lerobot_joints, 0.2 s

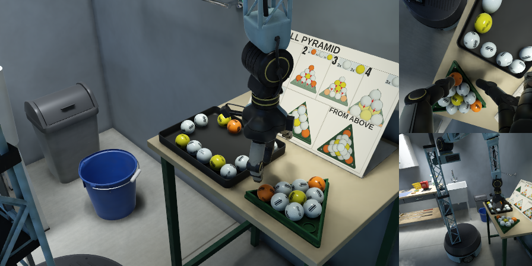R joints 61 77 4 99 -28 2 -44, 380 -474 90, 6 1 -100, 98 21 6, 46, tips 0 -36 176, 30 124 158, 0 33 178, -30 121 160. Torso joints 917. Camera -353 -851 736, 66 51 -56, 59 -80 -3
{"j1.pos": 61.4, "j2.pos": 77.5, "j3.pos": 4.4, "j4.pos": 99.5, "j5.pos": -28.4, "j6.pos": 2.1, "j7.pos": -44.2, "grip.pos": 30, "thumb_x.pos": 0.0, "thumb_y.pos": -36.0, "thumb_z.pos": 176.0, "index_x.pos": 30.3, "index_y.pos": 123.7, "index_z.pos": 157.7, "middle_x.pos": 0.0, "middle_y.pos": 33.5, "middle_z.pos": 177.9, "ring_x.pos": -30.3, "ring_y.pos": 121.5, "ring_z.pos": 160.0, "t1.pos": 917.2}

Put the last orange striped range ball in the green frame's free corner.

{"j1.pos": 59.1, "j2.pos": 76.8, "j3.pos": 5.8, "j4.pos": 101.8, "j5.pos": -28.7, "j6.pos": -0.4, "j7.pos": -44.3, "grip.pos": 31, "thumb_x.pos": 0.0, "thumb_y.pos": -36.3, "thumb_z.pos": 176.0, "index_x.pos": 30.3, "index_y.pos": 123.8, "index_z.pos": 157.5, "middle_x.pos": 0.0, "middle_y.pos": 33.1, "middle_z.pos": 177.8, "ring_x.pos": -30.3, "ring_y.pos": 124.4, "ring_z.pos": 156.9, "t1.pos": 917.1}
